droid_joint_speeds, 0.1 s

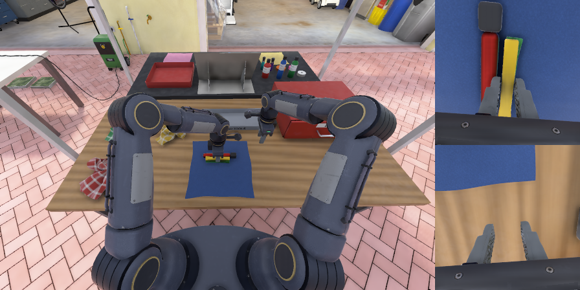R joints 6 45 12 76 -33 64 -71, 569 -216 92, 1 0 -100, 100 0 1, 35. L joints -19 55 9 86 -33 53 -42, 491 -3 35, -1 0 -100, -100 0 1, 18. Torso joints 465. Base. Head 0 52. Camera 49 -1 693, 62 0 -78, 0 -100 0

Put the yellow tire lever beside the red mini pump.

[0.00, 0.00, 0.00, 0.00, 0.00, 0.00, 0.00, 0.69, 0.00, 0.00, 0.00, 0.00, 0.00, 0.00, 0.00, 0.70, 0.000, 0.000, 0.000, 0.00, 0.00, 0.00]
